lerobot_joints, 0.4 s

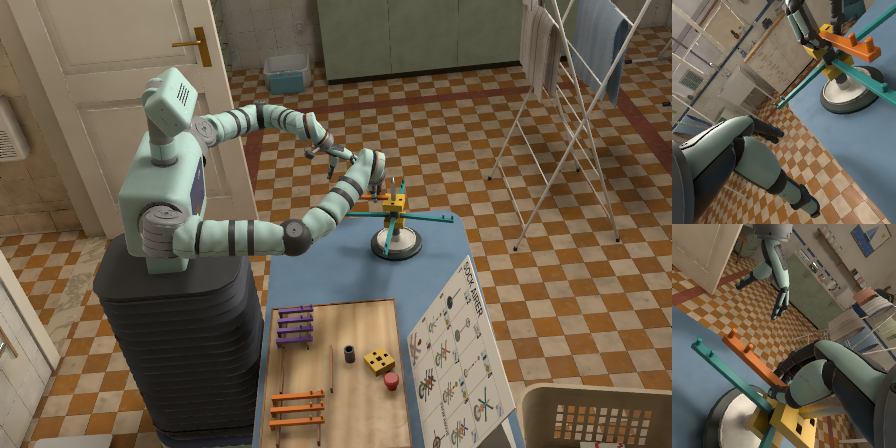R joints 85 19 -46 59 106 -84 -3, 590 74 177, -1 2 -100, 25 97 2, 7, tips 13 30 105, 20 50 105, 5 50 105. L joints 50 66 -33 122 81 -101 88, 505 242 150, 0 0 -100, -100 0 0, 81, tips 13 10 103, 18 -89 104, 3 -90 105. Torso joints 222. Base. Camera 556 -1429 1256, -5 79 -61, 99 -2 -10
{"right_j1.pos": 85.0, "right_j2.pos": 18.5, "right_j3.pos": -46.0, "right_j4.pos": 58.6, "right_j5.pos": 105.9, "right_j6.pos": -83.5, "right_j7.pos": -2.9, "right_grip.pos": 9, "right_thumb_x.pos": 12.6, "right_thumb_y.pos": 29.7, "right_thumb_z.pos": 104.5, "right_index_x.pos": 20.1, "right_index_y.pos": 50.0, "right_index_z.pos": 105.0, "right_middle_x.pos": 5.4, "right_middle_y.pos": 49.5, "right_middle_z.pos": 105.3, "left_j1.pos": 49.6, "left_j2.pos": 65.7, "left_j3.pos": -33.1, "left_j4.pos": 122.1, "left_j5.pos": 80.5, "left_j6.pos": -101.0, "left_j7.pos": 88.3, "left_grip.pos": 100, "left_thumb_x.pos": 12.7, "left_thumb_y.pos": 10.3, "left_thumb_z.pos": 103.3, "left_index_x.pos": 17.8, "left_index_y.pos": -89.0, "left_index_z.pos": 104.3, "left_middle_x.pos": 3.5, "left_middle_y.pos": -89.5, "left_middle_z.pos": 105.2, "t1.pos": 222.3, "forward.pos": 0.0, "left.pos": 0.0, "turn_left.pos": 0.0}

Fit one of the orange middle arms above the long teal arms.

{"right_j1.pos": 84.9, "right_j2.pos": 18.6, "right_j3.pos": -46.0, "right_j4.pos": 58.7, "right_j5.pos": 105.8, "right_j6.pos": -83.4, "right_j7.pos": -2.9, "right_grip.pos": 18, "right_thumb_x.pos": 12.6, "right_thumb_y.pos": 25.8, "right_thumb_z.pos": 104.9, "right_index_x.pos": 20.3, "right_index_y.pos": 54.1, "right_index_z.pos": 105.0, "right_middle_x.pos": 5.7, "right_middle_y.pos": 53.8, "right_middle_z.pos": 105.6, "left_j1.pos": 49.6, "left_j2.pos": 65.7, "left_j3.pos": -33.1, "left_j4.pos": 122.1, "left_j5.pos": 80.5, "left_j6.pos": -101.0, "left_j7.pos": 88.3, "left_grip.pos": 100, "left_thumb_x.pos": 12.7, "left_thumb_y.pos": 10.3, "left_thumb_z.pos": 103.3, "left_index_x.pos": 17.8, "left_index_y.pos": -89.0, "left_index_z.pos": 104.3, "left_middle_x.pos": 3.5, "left_middle_y.pos": -89.5, "left_middle_z.pos": 105.3, "t1.pos": 222.3, "forward.pos": 0.0, "left.pos": 0.0, "turn_left.pos": 0.0}
